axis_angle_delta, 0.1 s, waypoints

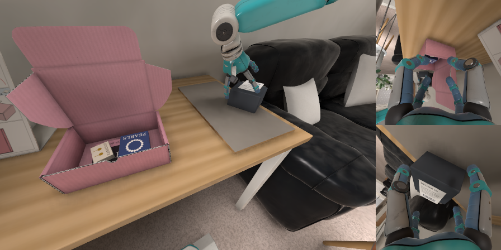R 487 -431 856, 1 -58 -82, 100 1 0, 118, tips 0 -73 123, 73 0 123, 0 58 128, -73 0 123. L 389 259 906, 25 -60 -76, 46 76 -45, 50, tips 0 32 123, 31 0 123, 0 -32 123, -32 0 123. Base. Head -26 39. Camera 153 -38 1037, 69 -34 -63, -44 -90 0

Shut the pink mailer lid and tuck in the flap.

right position: 5.4 -2.2 0.4; rotation: 0.21 0.75 0.63 0.8; gripper: 12.6; thumb: 0.0 0.1 0.0; index: 0.0 0.0 0.0; middle: 0.0 1.4 -0.5; ring: 0.0 0.0 0.0
left position: 0.0 0.0 0.0; rotation: -0.28 -0.27 -0.92 0.8; gripper: 5.0; thumb: 0.0 0.0 0.0; index: 0.1 0.0 0.0; middle: 0.0 0.0 0.0; ring: 0.0 0.0 0.0
base: 0.0 0.0 0.0
head: 0.1 0.0
